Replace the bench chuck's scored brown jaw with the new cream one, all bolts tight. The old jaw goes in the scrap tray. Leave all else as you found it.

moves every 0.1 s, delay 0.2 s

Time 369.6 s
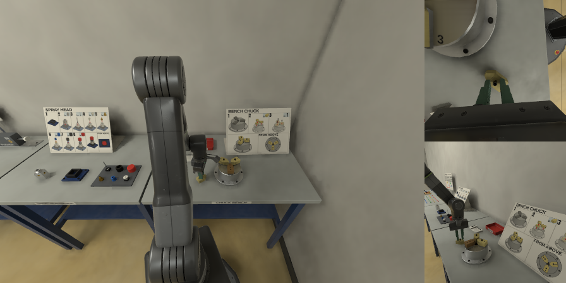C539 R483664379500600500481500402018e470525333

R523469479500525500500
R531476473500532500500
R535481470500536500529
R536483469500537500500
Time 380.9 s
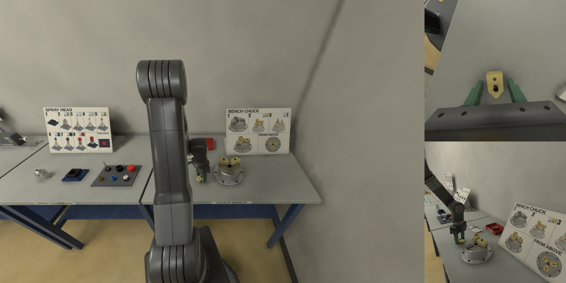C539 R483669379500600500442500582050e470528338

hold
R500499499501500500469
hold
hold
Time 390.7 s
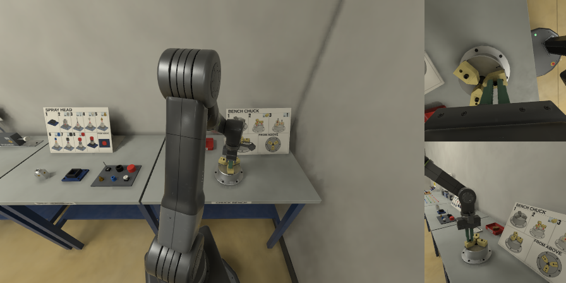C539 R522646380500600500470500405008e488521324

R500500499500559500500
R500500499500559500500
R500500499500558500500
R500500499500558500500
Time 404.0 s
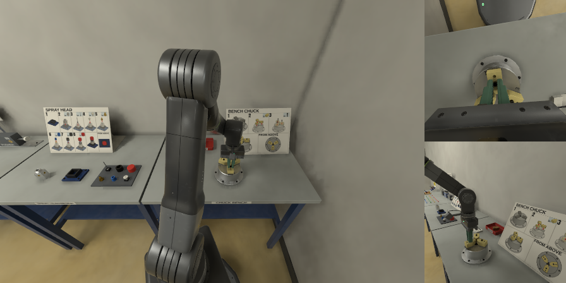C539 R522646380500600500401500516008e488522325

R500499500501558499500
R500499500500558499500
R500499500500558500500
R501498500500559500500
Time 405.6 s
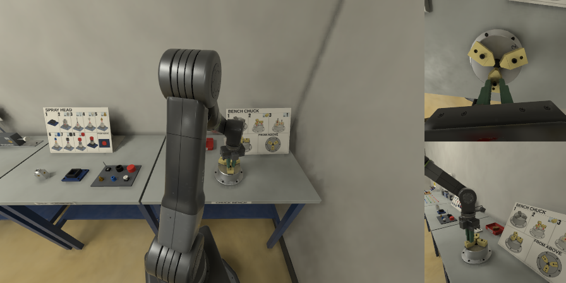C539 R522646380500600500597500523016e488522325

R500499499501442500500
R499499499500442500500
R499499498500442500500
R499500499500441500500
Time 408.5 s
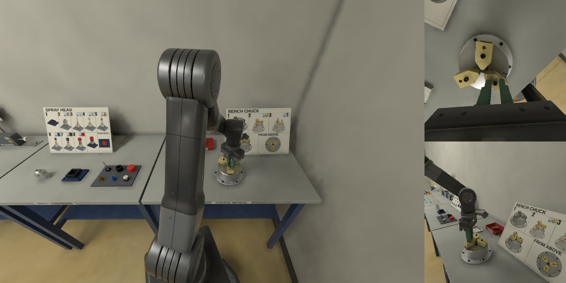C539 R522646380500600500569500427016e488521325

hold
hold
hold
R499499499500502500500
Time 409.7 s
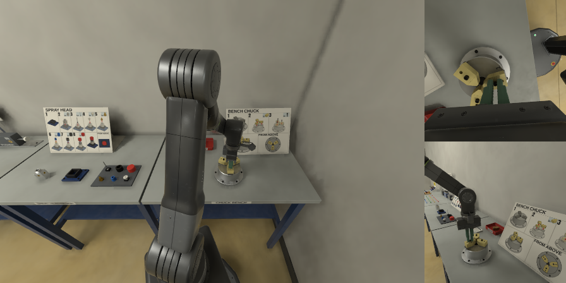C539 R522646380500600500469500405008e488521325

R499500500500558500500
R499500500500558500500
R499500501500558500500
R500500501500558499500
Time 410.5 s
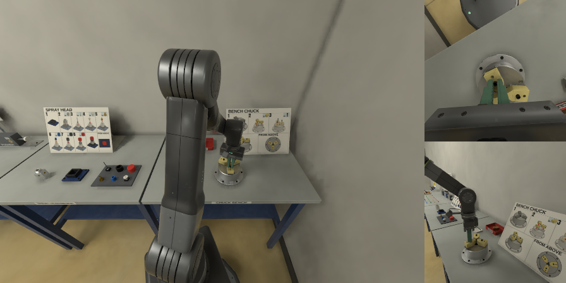C539 R522646380500600499412500547008e488522325

R501500500500558499500
R501500500500558499500
R501500500501558499500
R501500500501558499500
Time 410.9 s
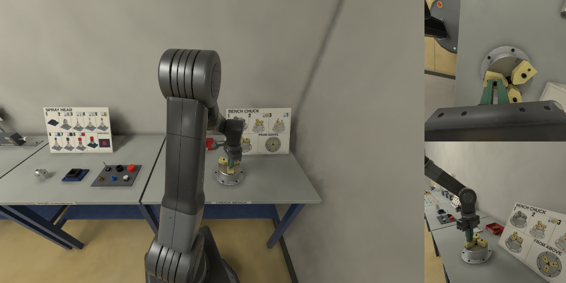C539 R522646380499600499479501598008e488522325

R501500499500558499500
R501500499500558500500
R501500499500558500500
R501500499500557499510
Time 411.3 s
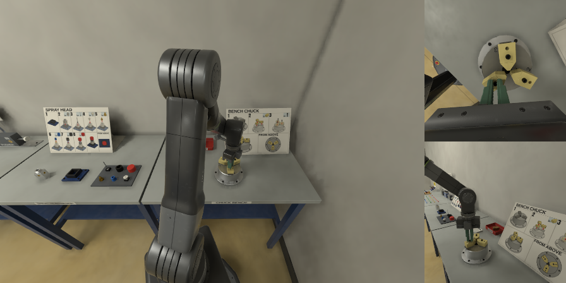C539 R522646380499600500561500579008e488522325

R501500499500539499508
R501500498500516500500
hold
R500499499500498499500
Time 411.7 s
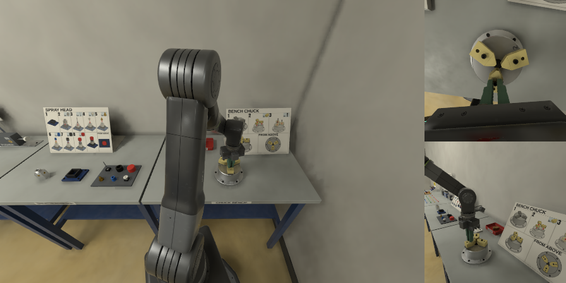C539 R522646381500600500597500523015e488522325

R499499500500480499500
R498499499500457500500
R499499499500445500500
R500499499500442500500
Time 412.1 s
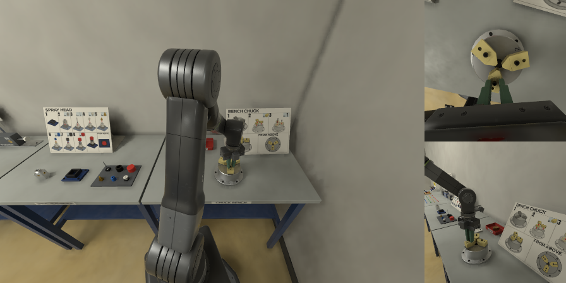C539 R522646380500600500591500542016e488522325

R499499499500442500500
R499500499500442500500
R499499499500442500500
R500499499500442500500
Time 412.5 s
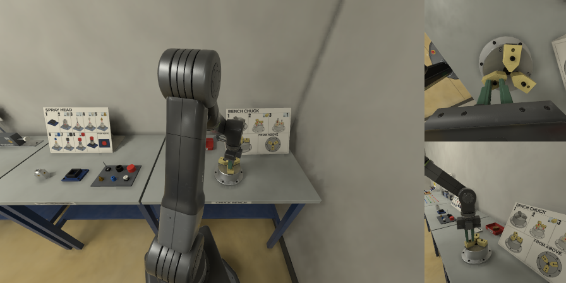C539 R522646380500600500527500596016e488522325

R500499499500442500500
R499500499500442500500
R499499499500441500500
R499499499500441500500
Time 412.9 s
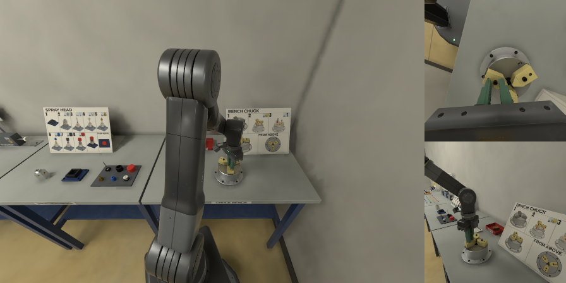C539 R522646380500600500444500583016e488522325

R499499499500442500500
R499500499500442500500
R500499499500442500500
R500499499500442500500
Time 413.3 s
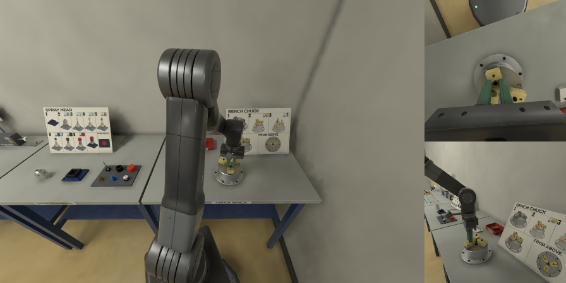C539 R522646380500600500400500509016e488521325

R499499499500442500500
R499500499500442500500
R499499499500442500500
R500499499500442500500
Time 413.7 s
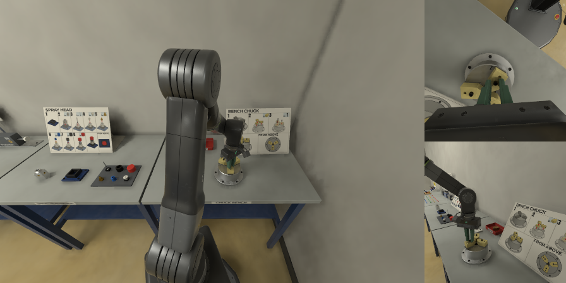C539 R522646380500600500429500430016e488522325

R499499500501442500500
R499499499501442500500
R499499499500442500500
R500499499500443500500
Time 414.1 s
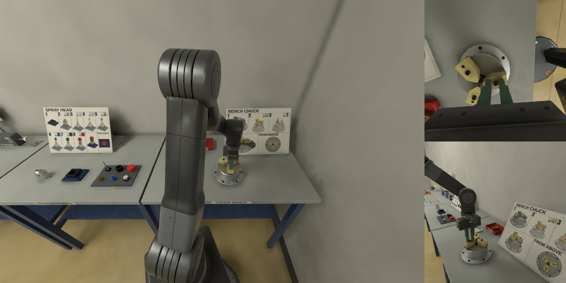C539 R522646380500600500508500400016e488522325

R500500499500461500500
R499500499500484500500
hold
hold
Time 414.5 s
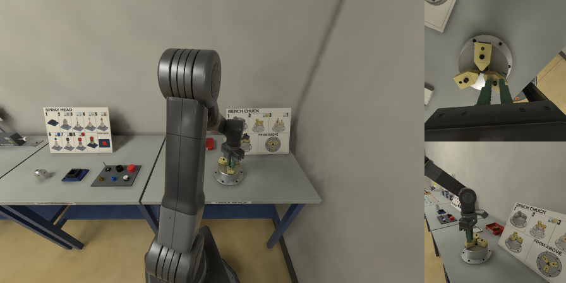C539 R522646380500600500568500427016e488521325

R500499499501501500484
hold
hold
hold
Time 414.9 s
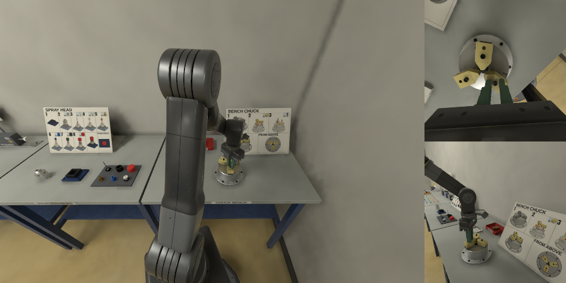C539 R522646380500600500568500427016e488521325

hold
hold
R499499499500501500500
R499499499500518500500
R499499499500540499500
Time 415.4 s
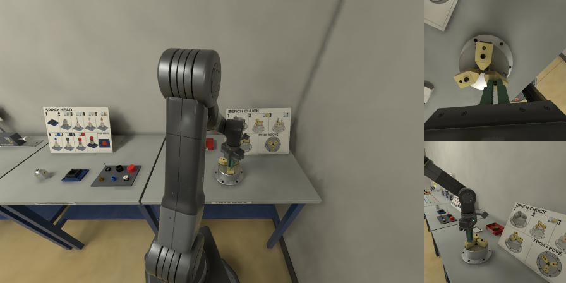C539 R522646380500600501568501427008e488521324

R499499499500552499500
R499499499500554500500
R499499499500555500500
R499499500500555500500
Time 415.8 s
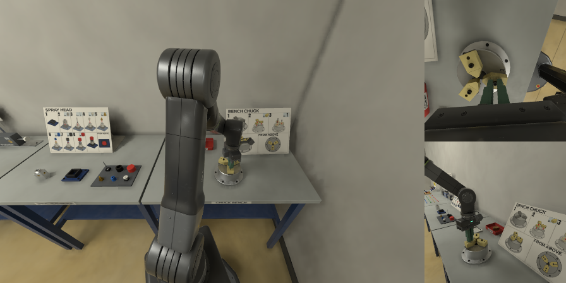C539 R522646380501600500516500401008e488521324

R499499500500555500500
R499499500500555500500
R499499500500554500500
R499499500501554500500
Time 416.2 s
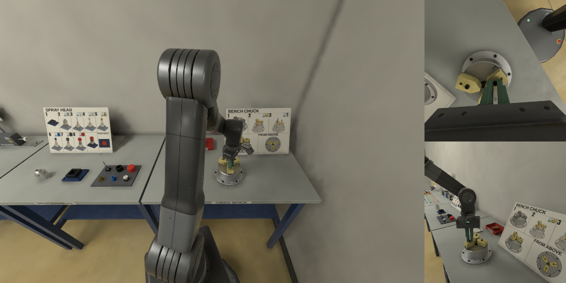C539 R522646380500600500438500422008e488522325

R499499501501555500500
R500499501500555500500
R500499501500555500500
R500499501501555499500
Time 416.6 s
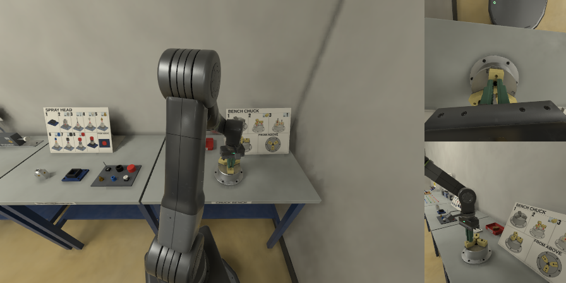C539 R522646380500600499400500492008e488522325

R500500501501555499500
R500500501501555500500
R500500501501555500500
R500500501500555499500
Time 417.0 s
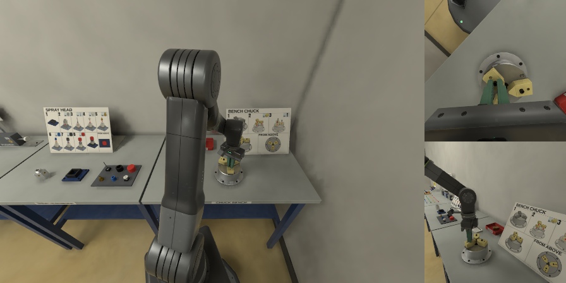C539 R522646380500600499426500567008e488522325

R500500501500555499500
R500500501501554500500
R500500501501554500500
R500500500501553499500
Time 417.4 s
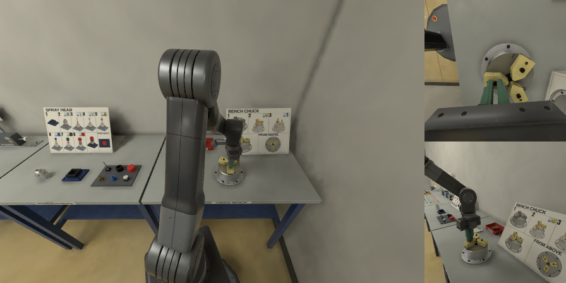C539 R522646380500600499499501600008e488522325

R500500500500537499500
R500500500500515500500
hold
hold
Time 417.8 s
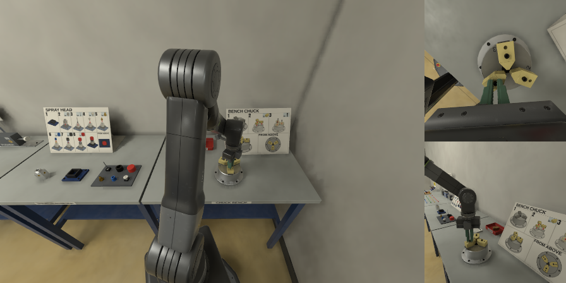C539 R522646380500600499558501582008e488522325

R500500500501500500510
hold
hold
hold
hold
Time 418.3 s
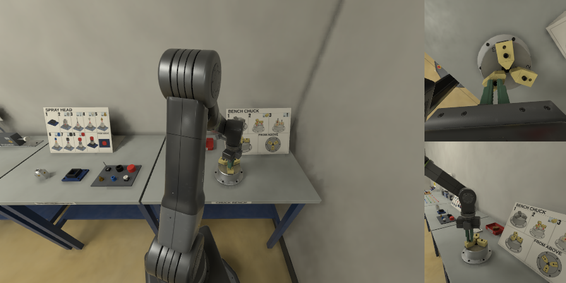C539 R522646381499600500559500581008e488522325

hold
R499494499
R498483500
R492476504498498499500
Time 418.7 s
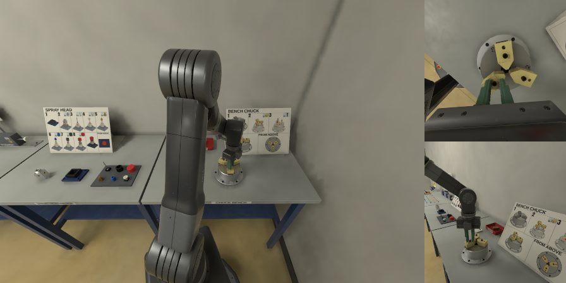C539 R522646381499600500559500581018e488522325

R479480513495494500500
R467488522492491500500
R460499527491489500500
R458505529491488501494
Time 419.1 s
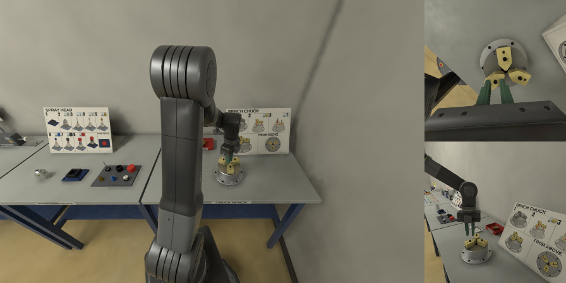C539 R518638384500600497555503583018e485520323

R458507529490488502500
R458507528490488502500
R458507528491488503500
R458507528491488503500
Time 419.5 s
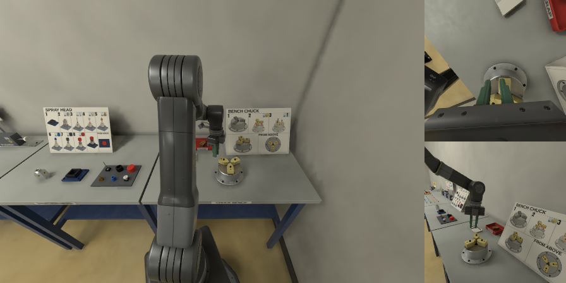C539 R500639396501598483540516590012e478526335

R458507528491488503500
R458507528491489504500
R458506528490489505500
R459508527490489505500
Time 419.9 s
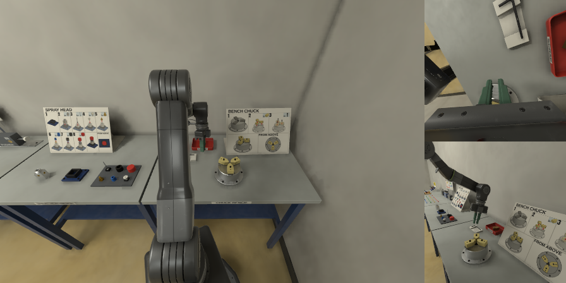C539 R482643408502595469522530593012e470537350

R460514526491490505500
R465521523493491504500
R474531517494493503500
R484536510496496503500
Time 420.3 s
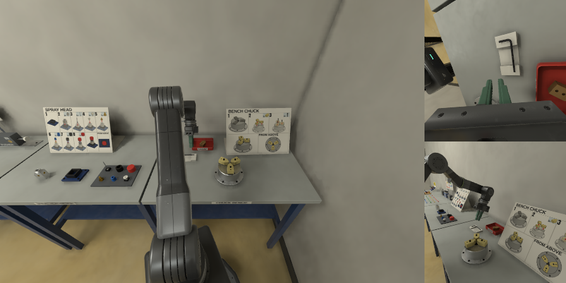C539 R465647421502589455505545589012e461553364

R492533504
R498523501
hold
R500502499
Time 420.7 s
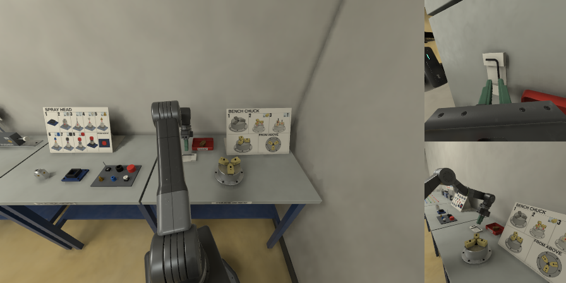C539 R457661426502586449497551586012e456568373

hold
hold
R500504496
R499508493
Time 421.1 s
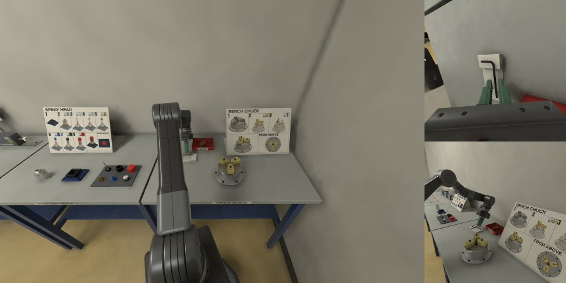C539 R456664426501586450497550586012e456569374

R499510492
R500509493
hold
R500501498
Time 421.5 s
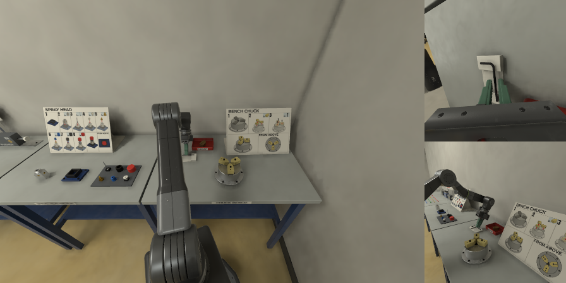C539 R456667424501586450497550586012e455569374

R500500498500500500488
hold
hold
hold
hold
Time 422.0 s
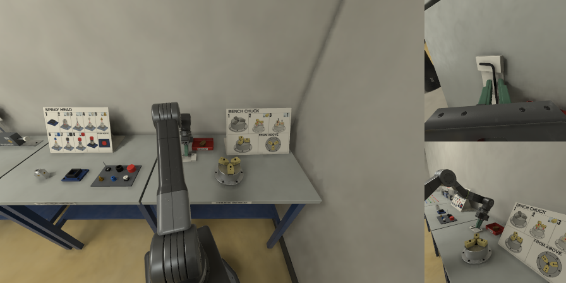C539 R456668424501587450497550587012e455569374

hold
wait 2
R500489499
R501476499501500500500
R505464497503499501500
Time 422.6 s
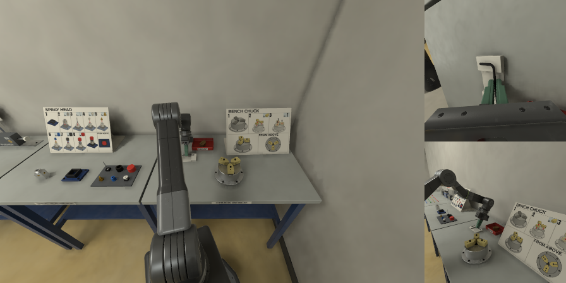C539 R456668424501586450497550586004e455569374

R512460493506498504500
R523466487512497507500
R533476482518496510500
R538483480522495511500
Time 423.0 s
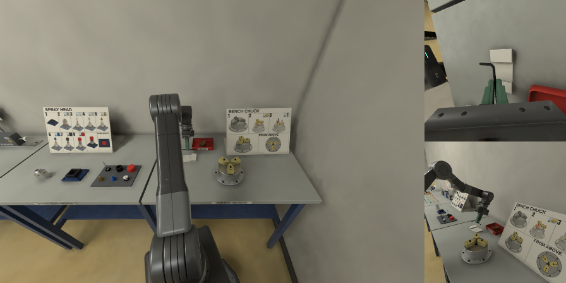C539 R460654422499590456493544590004e458558368

R540486480523494511500
R540488479523493511500
R541488479523493510500
R541487479524494509500
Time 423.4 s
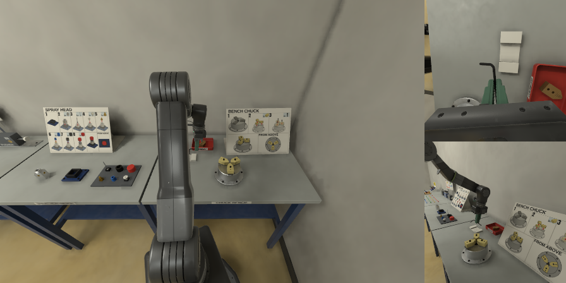C539 R477647414485598486481511598004e470537350

R540486479524494509500
R540485479524494508500
R541485479525494507500
R541485479525494507500
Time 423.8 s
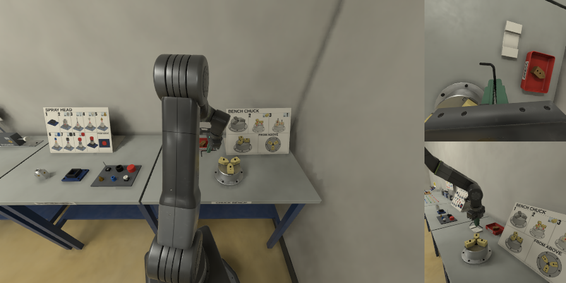C539 R494641405471594519473473592004e483525332

R541484479525495506500
R540484478525495506500
R540485478525495505500
R540489479525496505500
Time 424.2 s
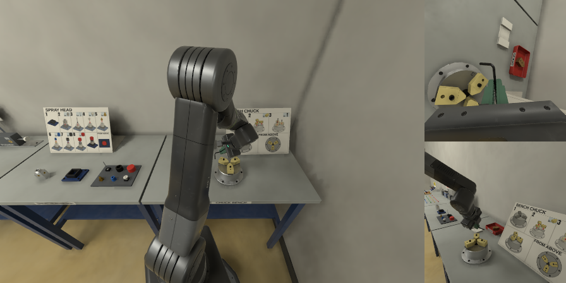C539 R512635396460577549471438573004e494520319

R536496481524497504500
R523507487516498502500
R509515494507499501500
R501512499
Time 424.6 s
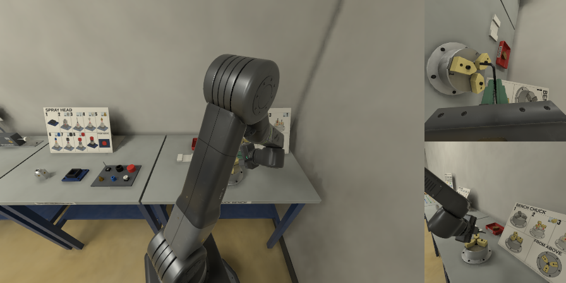C539 R529632388453553571473415545004e510523315

R499505499
hold
hold
R500502499501500500500
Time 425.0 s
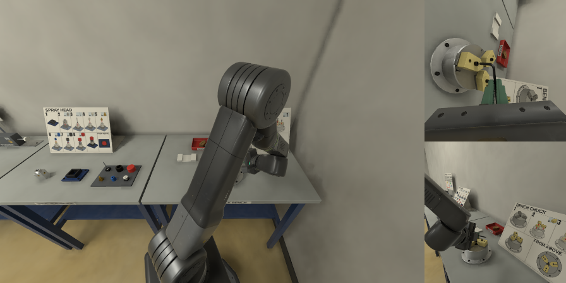C539 R530636387452550572473414543004e516526316

R500505499502500500500
R499505499
R499503499
R499502498500502500500
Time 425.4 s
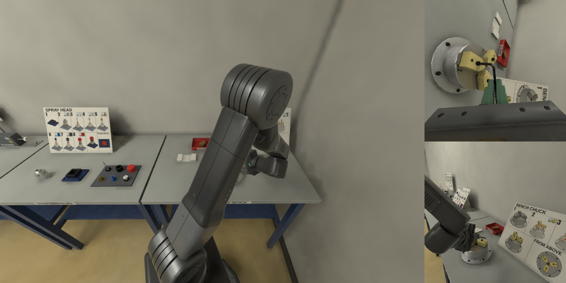C539 R530637387452549573473413541004e517527317

R500502498500505500500
R501502497500507500500
R501503497500506499500
R500501498500504499500
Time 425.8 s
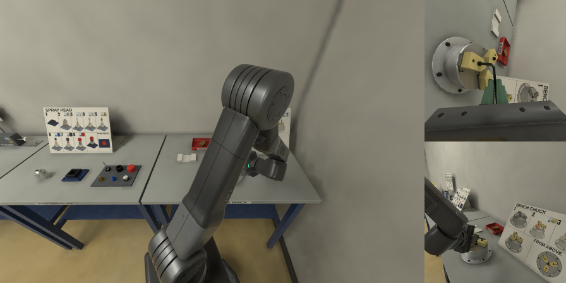C539 R530638386456549575476413542004e518527317

hold
hold
R500501497499506500500
R501501494499512500500
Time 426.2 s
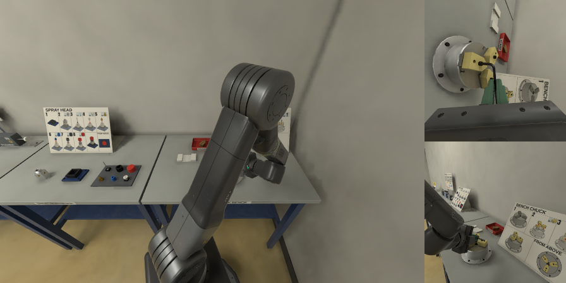C539 R531639386460549578478413543004e518527316

R502500492500514499500
R502500492500513499500
R501501491499513500500
R501501491499514500500
